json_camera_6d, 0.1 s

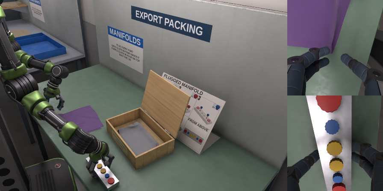R -193 342 1032, -1 84 54, -79 33 -52, 52, tips 0 -34 145, 12 35 147, -12 35 146. L -530 78 1350, -1 84 54, -78 33 -54, 20, tips 0 19 145, 12 -18 147, -12 -18 146. Base. Camera 871, 1 -84 -54
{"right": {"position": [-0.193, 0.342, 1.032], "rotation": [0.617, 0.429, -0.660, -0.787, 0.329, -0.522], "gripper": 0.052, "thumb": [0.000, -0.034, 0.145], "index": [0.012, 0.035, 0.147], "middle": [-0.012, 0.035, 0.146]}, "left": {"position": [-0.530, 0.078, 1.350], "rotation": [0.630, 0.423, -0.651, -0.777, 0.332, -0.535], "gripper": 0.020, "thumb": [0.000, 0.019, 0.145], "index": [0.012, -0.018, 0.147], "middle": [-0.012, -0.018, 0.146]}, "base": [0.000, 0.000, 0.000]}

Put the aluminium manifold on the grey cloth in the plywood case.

{"right": {"position": [-0.185, 0.300, 1.018], "rotation": [0.616, 0.428, -0.661, -0.787, 0.330, -0.521], "gripper": 0.037, "thumb": [0.000, -0.011, 0.138], "index": [0.012, 0.014, 0.142], "middle": [-0.012, 0.014, 0.142]}, "left": {"position": [-0.530, 0.077, 1.350], "rotation": [0.630, 0.421, -0.652, -0.777, 0.332, -0.535], "gripper": 0.021, "thumb": [0.000, 0.019, 0.145], "index": [0.012, -0.018, 0.147], "middle": [-0.012, -0.018, 0.146]}, "base": [0.000, 0.000, 0.000]}
